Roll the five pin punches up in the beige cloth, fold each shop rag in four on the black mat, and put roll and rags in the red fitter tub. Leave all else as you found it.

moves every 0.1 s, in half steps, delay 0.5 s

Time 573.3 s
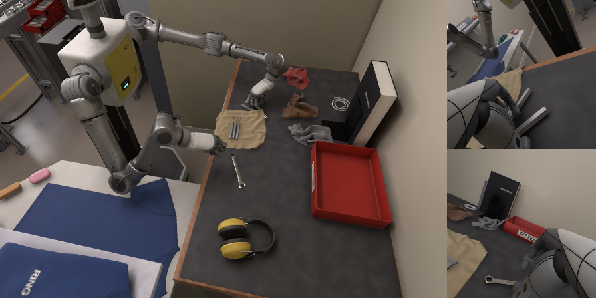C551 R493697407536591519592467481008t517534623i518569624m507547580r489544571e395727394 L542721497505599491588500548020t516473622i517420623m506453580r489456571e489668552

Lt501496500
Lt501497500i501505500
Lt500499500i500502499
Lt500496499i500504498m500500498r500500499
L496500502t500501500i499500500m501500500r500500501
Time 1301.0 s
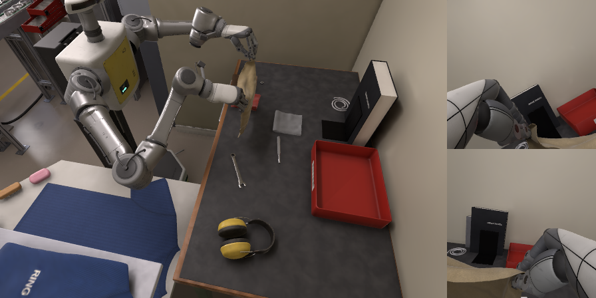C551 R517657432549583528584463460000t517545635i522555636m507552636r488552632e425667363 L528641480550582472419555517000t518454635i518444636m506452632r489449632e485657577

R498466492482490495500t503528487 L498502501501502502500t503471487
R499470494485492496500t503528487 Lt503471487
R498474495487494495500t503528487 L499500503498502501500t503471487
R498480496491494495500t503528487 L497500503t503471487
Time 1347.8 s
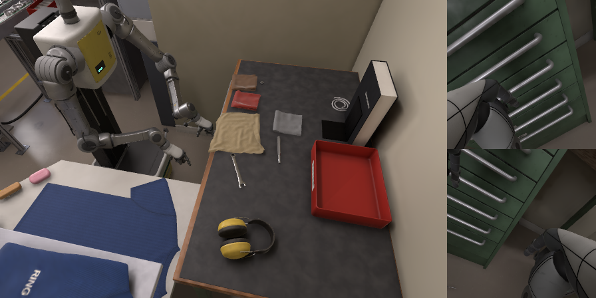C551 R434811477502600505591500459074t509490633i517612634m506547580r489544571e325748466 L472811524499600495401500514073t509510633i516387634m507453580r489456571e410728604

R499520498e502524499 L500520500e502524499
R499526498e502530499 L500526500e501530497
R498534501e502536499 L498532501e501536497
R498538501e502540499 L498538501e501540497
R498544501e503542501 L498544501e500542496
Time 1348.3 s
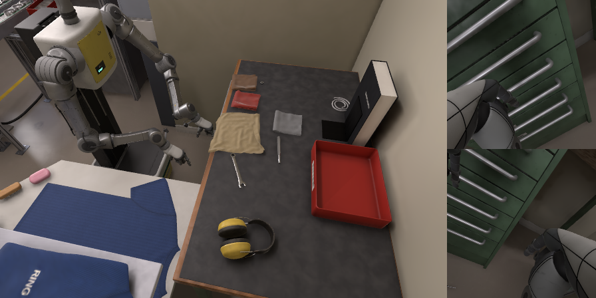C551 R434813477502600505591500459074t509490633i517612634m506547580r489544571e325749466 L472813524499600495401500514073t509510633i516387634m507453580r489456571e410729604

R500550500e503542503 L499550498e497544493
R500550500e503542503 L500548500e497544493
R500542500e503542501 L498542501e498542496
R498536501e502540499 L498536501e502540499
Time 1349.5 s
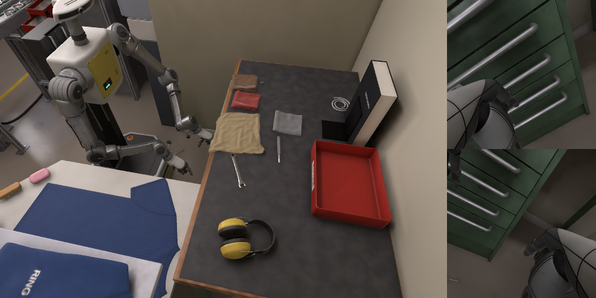C551 R434840477502600505591500459074t509490633i517612634m506547580r489544571e325775466 L472840524499600495401500514073t509510633i516387634m507453580r489456571e409755603

R500540500e503540501 L498540501e501540497
R500540500e503540501 L498540501e499542498
R500538500e502540499 L500538500e499540498
R498538501e500540500 L500536500e501540497
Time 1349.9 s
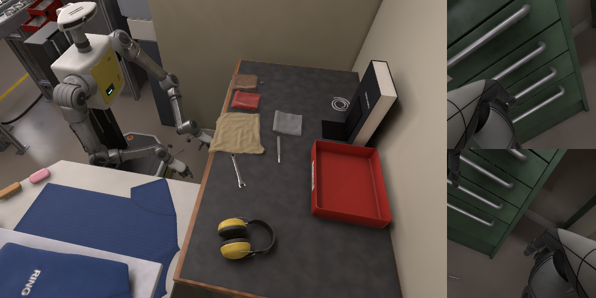C551 R434850477502600505591500459074t509490633i517612634m506547580r489544571e325784466 L472850524499600495401500514073t509510633i516387634m507453580r489456571e409764603

R498538501e500540500 L498538501e502540499
R500538500e502540499 L498538501e502540499
R500538500e502540499 L500538500e502540499
R500538500e500540500 L500536500e502540499
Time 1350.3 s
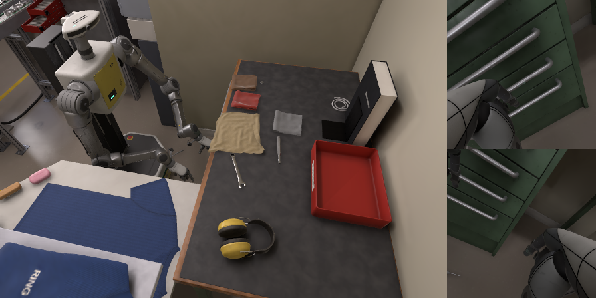C551 R434858477502600505591500459074t509490633i517612634m506547580r489544571e325793466 L472858524499600495401500514073t509510633i516387634m507453580r489456571e409773603

R498540501e500540500 L498540501e499542498
R498540501e500540500 L498540501e499542498
R500538500e500542500 L500538500e501540497
R500538500e502542499 L500538500e501540497
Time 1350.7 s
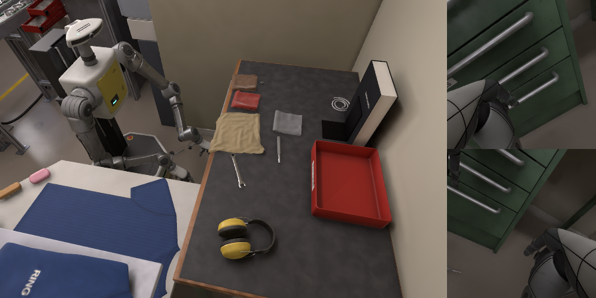C551 R434868477502600505591500459074t509490633i517612634m506547580r489544571e325802466 L472868524499600495401500514073t509510633i516387634m507453580r489456571e409782603

R500540500e502542499 L500540500e498542496
R500540500e500542500 L498538501e499542498
R500538500e500542500 L498538501e502540499
R498538501e500542500 L500540500e501540497
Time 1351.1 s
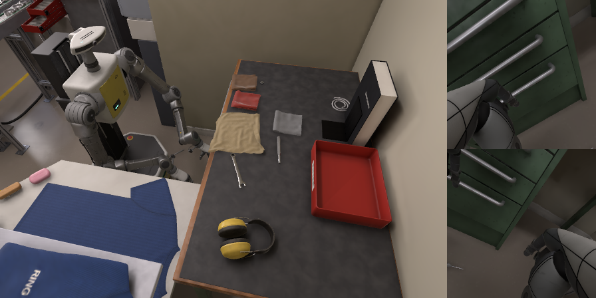C551 R434876477502600505591500459074t509490633i517612634m506547580r489544571e325810466 L472875524499600495401500514073t509510633i516387634m507453580r489456571e409791603

R498538501e500542500 L500538500e501540497
R500540500e502542499 L500540500e499542498
R500542500e502542499 L500540500e499542498
R500540500e500542500 L498540501e499542498
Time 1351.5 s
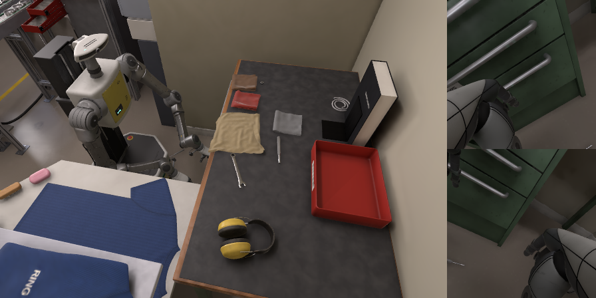C551 R434884477502600505591500459074t509490633i517612634m506547580r489544571e325820466 L471884524499600495401500514073t509510633i516387634m507453580r489456571e409800603

R500540500e500542500 L498540501e501542497
R498540501e500542500 L500538500e501540497
R498540501e500542500 L500538500e501540497
R499536498e500540500 L500538500e502540499
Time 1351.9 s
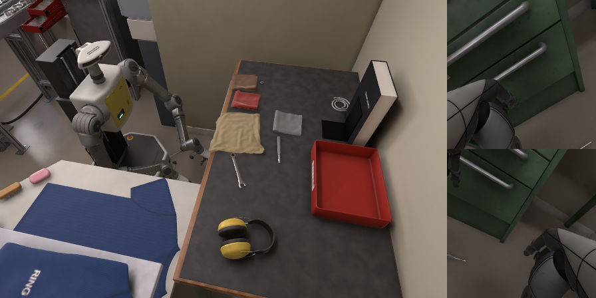C551 R434895477502600505591500459074t509490633i517612634m506547580r489544571e325829466 L472895524499600495401500514073t509510633i516387634m507453580r489456571e409809603

R500534500e501542497 L500536500e502540499
R500530500e501542497 L500528500e503538503
R500522500e499534498 L498522501e502530504
R500516500e500520500 L498516501e500520500
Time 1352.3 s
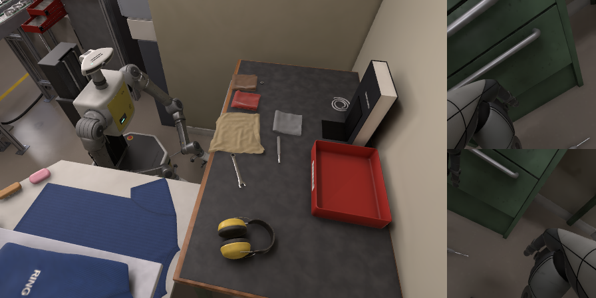C551 R434903477502600505591500459074t509490633i517612634m506547580r489544571e325838466 L472902524499600495401500514073t509510633i516387634m507453580r489456571e409818603

R500510500e502510499 L500510500e501512497
hold
hold
hold
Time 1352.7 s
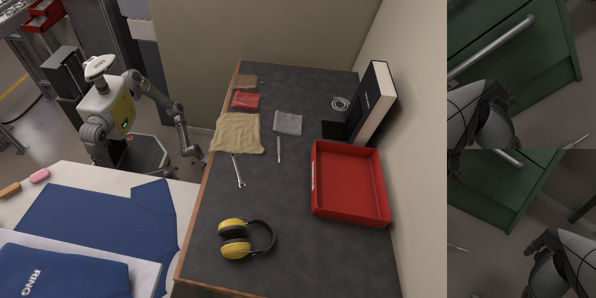C551 R434909477502600505591500459074t509490633i517612634m506547580r489544571e325846466 L471909524499600495401500514073t509510633i516387634m507453580r489456571e410826604

hold
hold
hold
hold
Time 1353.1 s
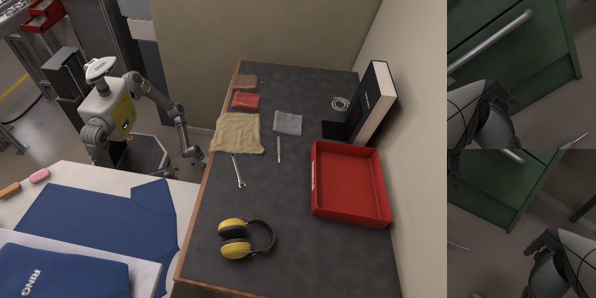C551 R434911477502600505591500459074t509490633i517612634m506547580r489544571e325847466 L472911524499600495401500514073t509510633i516387634m507453580r489456571e410827604

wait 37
R500500500
R500508500e500508500 L500506500e499510498
R498524501e500524500 L500522500e499526498
R498538501e500538500 L498540501e499538498
R500546500e501542502 L498548501e498544495
R500548500e502542504 L499546498e498544495
R500542500e500542500 L500540500e501542497
R500528500e498542496 L500528500e504538505
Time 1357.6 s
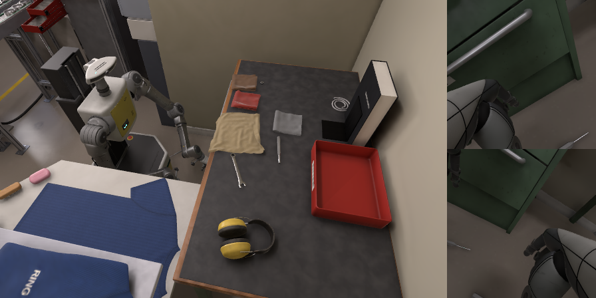C551 R434912477502600505591500459074t509490633i517612634m506547580r489544571e325850466 L472912524499600495401500514073t509510633i516387634m507453580r489456571e410830604

hold
hold
hold
hold
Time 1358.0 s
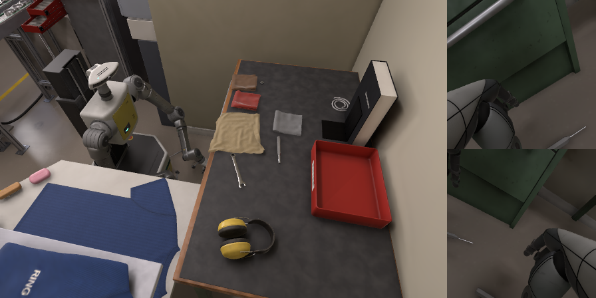C551 R434923477502600505591500459074t509490633i517612634m506547580r489544571e325859466 L471923524499600495401500514073t509510633i516387634m507453580r489456571e409839603

hold
hold
hold
hold
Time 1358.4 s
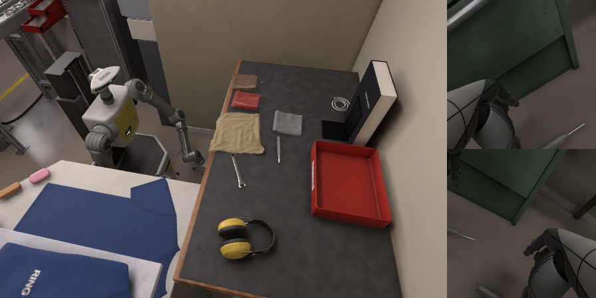C551 R434925477502600505591500459074t509490633i517612634m506547580r489544571e325862466 L472925524499600495401500514073t509510633i516387634m507453580r489456571e410842604

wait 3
Re504498480
Re510494460
Rt501504501i500494501e513492457 Lt501497501i500502501
R500500500t501508501i499490501 L500500500t501493500i500505501
R498502501t502510501i500488501 L500502500t502490501i500508501
R500504500t502511500i500489500 L498504501t502489500i500510501
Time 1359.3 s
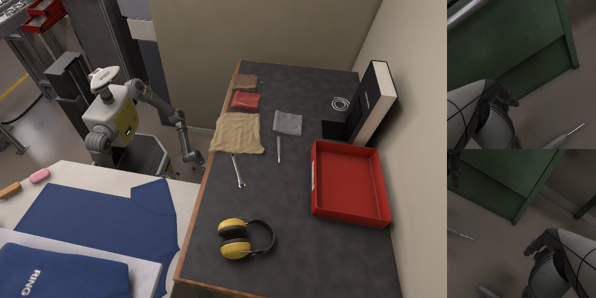C551 R434925477502600505591500459074t509490633i517612634m506547580r489544571e325862464 L471925524499600495401500514073t509510633i516387634m507453580r489456571e410842604

R499508498t502510500i500489497 L498506501t502490500i500510500
R499510498t502510497i500489494 L500510500t502490497i500510499
R498510501t502510494i500490491 L500512500499498498500t502490493i499511495
R498510501t502510490i500490491e506498489 L498512501t503490490i500511492
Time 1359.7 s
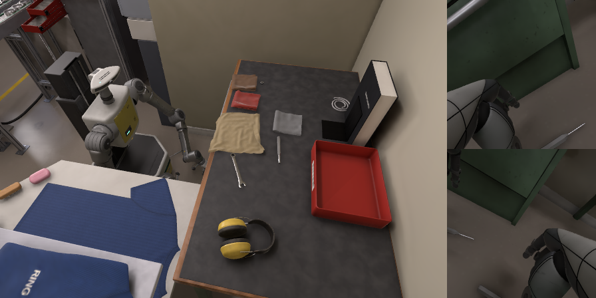C551 R434926477502600505591500459061t510497634i516602635m506547580r489544571e327861459 L471926524499600495401500514064t510503634i517393635m507453580r489456571e410842604

R497512499t502510490i500490494e509496481 L497512499t503490491i500510490
R499512498t502510494i501490498e510496482 L497512499t502490494i500509492
R500512500t502509497i501493499e510496484 L497512499t502491498i501509496
R500512500i501495500e509496485 L498512501t501494499i501510499
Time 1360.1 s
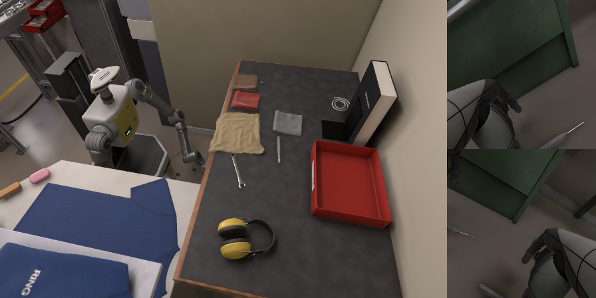C551 R434928477502600505591500459040t512510632i517588629m506547580r489544571e327861459 L471928524499600495401500514043t512490631i516407634m507453580r489456571e409843602

R499512498t501504500i501495500e509496485 L500512500i501505500
R497510499t500503500i500496500e509496485 L500512500t500498500i500505500
R499510498e509496485 L498512501500498500500t500497500i500504500
R499512498500498500500t501504500 L497510499
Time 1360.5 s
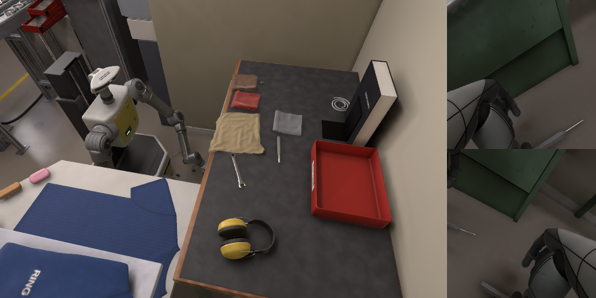C551 R433931477502600505591500459022t515523622i517576624m506547580r489544571e329860456 L471931523500600495401500514025t515477622i517420624m507453580r489456571e408844601

R498512501t500502500i500497499 L497510499t501496500
R498512501t500504499i501494498m500500498r500500498e505498498 L499512498i500504499
R500512500t500502500i500499500m500501500r500500501e509498491 L500512500t500499500i500501500
R499512498i500502500r500500501e508498494 L500510500t500499500
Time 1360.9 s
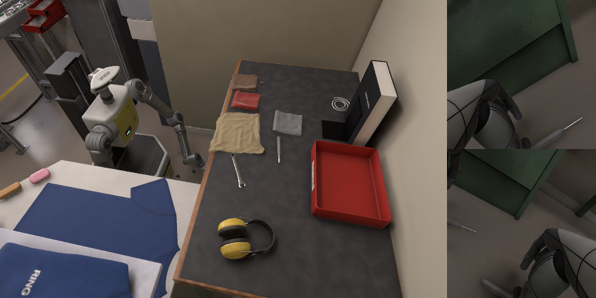C551 R433934477502600505591500459016t516527622i518571624m506547580r489544571e330859453 L471934523499600495401500513017t516474622i517427624m507453580r489456571e407845599

R497510499m500500502r500500501e504500500 L498512501i500499500
R499510498i500501500m500500501e505498498 L497512499i500499500
R500512500e510498493 L497512499
R500512500e509498496 L500510500
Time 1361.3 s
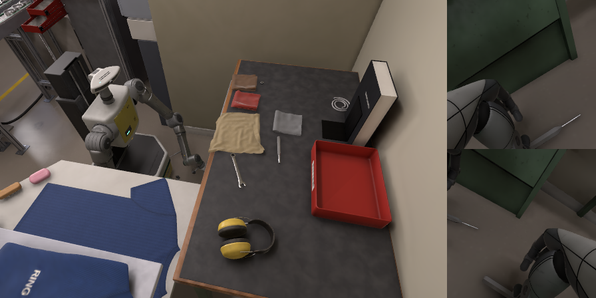C551 R433937477502600505592500460010t516531622i518568623m507547579r489544570e332859452 L471937523499600495401500513012t516470622i518431623m507453580r489456571e406845597

R497512499e504500500 L500510500
R497510499 L499510498500498500500
R498512501 L497512499
R500512500 L497512499
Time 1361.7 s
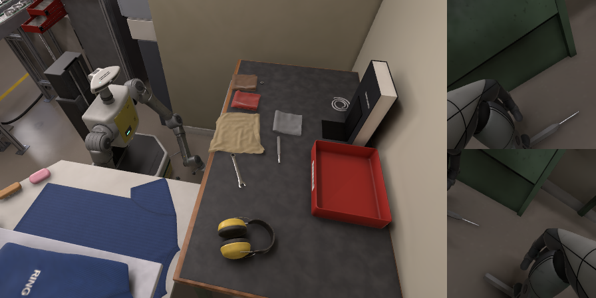C551 R433940477502600505592500460012t516531622i518571623m507547580r489544571e333859451 L470940523499600495401500513012t516470622i518429624m507453580r489456571e405846595

R499510498 L498512501
R499510498 L500508500
R498508501 L500506500
R500504500 L500504500
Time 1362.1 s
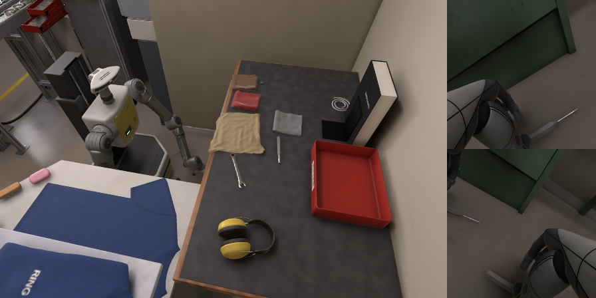C551 R432943477502600505592500460012t516531622i518571623m507547580r489544571e334859451 L470943523499600495401500512012t516470622i518429624m507453580r489456571e404847592

R500502500 L498504501
hold
hold
hold
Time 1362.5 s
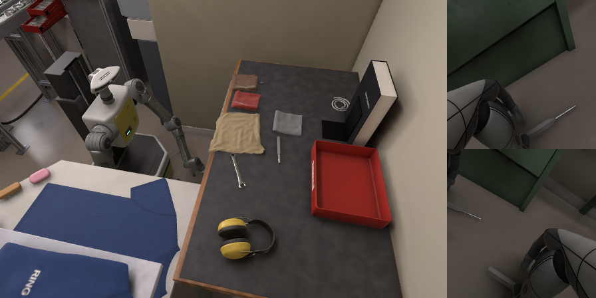C551 R432945476502600505592500460012t516531622i518571623m507547580r489544571e334859452 L470945523499600495401500512012t516470622i518429624m507453580r489456571e403847590

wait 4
R500504500 L500504500
R498510501 L500510500
R498516501e509500500 L502516499
R497520499e514498498 L501518497
R499518498e512498501 L500516500
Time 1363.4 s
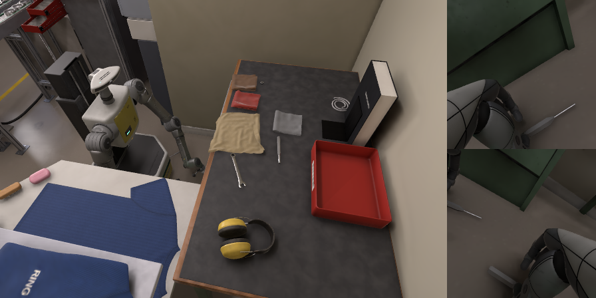C551 R432946476502600505592500460012t516531622i518571623m507547580r489544571e334859453 L470946523499600495401500512012t516470622i518429624m507453580r489456571e402847589

R500512500e509500505 L500510500
R500506500 L500506500
L500500500
R500498500
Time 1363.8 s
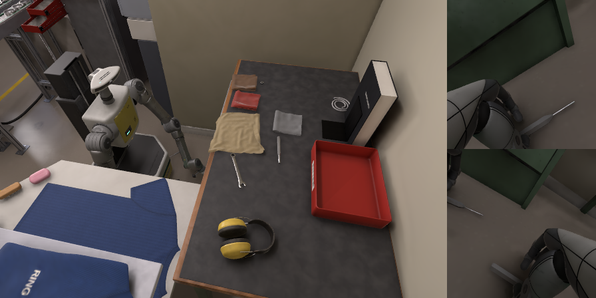C551 R432949476502600505592500460012t516531622i518571623m507547580r489544571e336859453 L470949523499600495401500512012t516470622i518429624m507453580r489456571e401848585

hold
hold
L500500500
R500500500
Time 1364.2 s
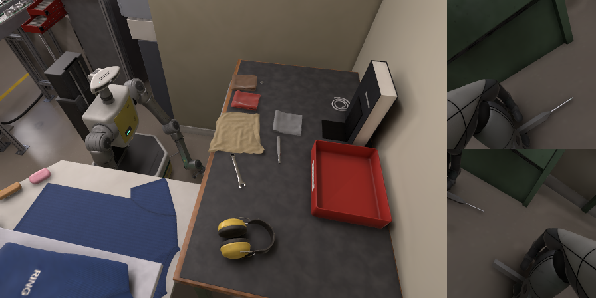C551 R432951477502600505592500460012t516531622i518571623m507547580r489544571e337859454 L470951523499600495401500512012t516470622i518429624m507453580r489456571e400848582

L500500500
R500500500
R500500500
R500500500
hold
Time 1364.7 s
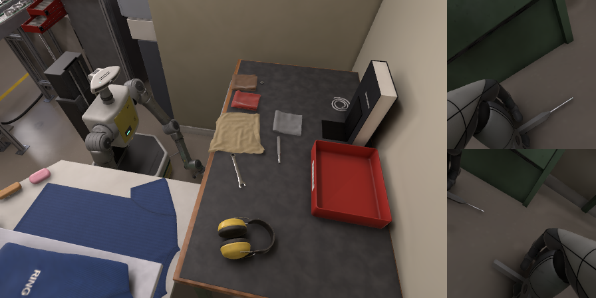C551 R432951477502600505592500460012t516531622i518571623m507547580r489544571e337859454 L470951523499600495401500512012t516470622i518429624m507453580r489456571e400848582

hold
Rt500501500i500499500 Lt500498500i500502500
Rt501504500i500496500 Lt501495500i501505500
hold
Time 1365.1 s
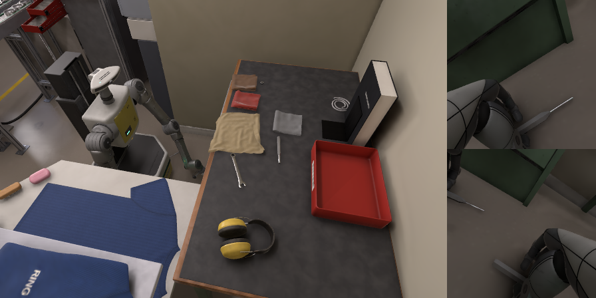C551 R432952477502600505592500460012t516531622i518571623m507547580r489544571e337859454 L470952523499600495401500512012t516470622i518429624m507453580r489456571e400848582

Rt500504500i500496500 Lt501495500i501505500
Rt501504500i501495500 Lt501495500i500505500
Rt501504500 Lt501495500i500505500
Rt500499500i501495500 Lt501495500i500505500
Ri500495500 Lt500498499i500502499
Ri500498500 L500500500t500496498i501504497m500500498r500500498
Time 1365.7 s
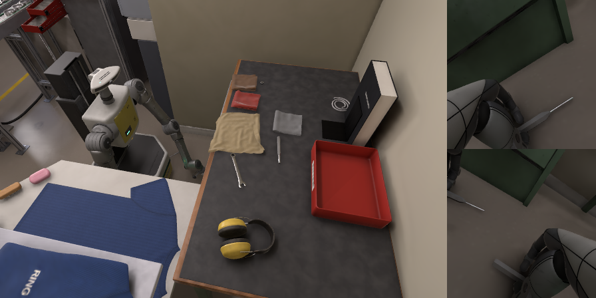C551 R432952477502600505592500460006t517535622i518567624m507547580r489544571e337859454 L470952523499600495401500512004t517464622i519435624m507453580r489456571e400848582

R500500500t500504500i500498499 Lt500495498i501505497m500500496r500500497
Rt501507499i501497498m500500497r500500497 Lr500500497
R500500500i500497498 Lt500494499m500500497r500500497
R500502500t500506498i500496498m500500496r500500497 Lm500500497r500500497
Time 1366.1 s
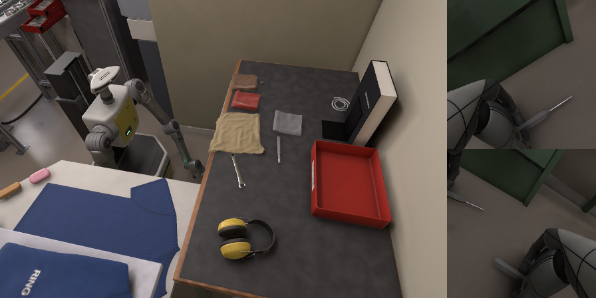C551 R432952477502600505592500460003t517536622i519563624m507547580r489544571e337859454 L470951523499600495401500512001t518462623i519437625m507453580r489456571e400848582

Rm500500497r500500497 L497500499t500494498m500500497r500499497
R500500500t500505499m500500497r500500497
Rt500505499m500500497r500501497
Rt500505499 L500500500
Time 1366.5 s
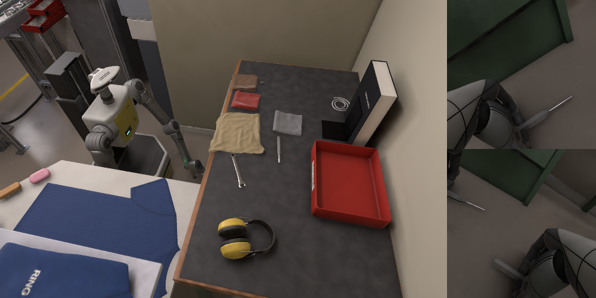C551 R432952477502600505592500460001t517537622i519562623m507547578r489544569e337859454 L470952523499600495401500512000t518462622i519438623m507453576r489456568e400848582

hold
hold
hold
R500496500 L500498500
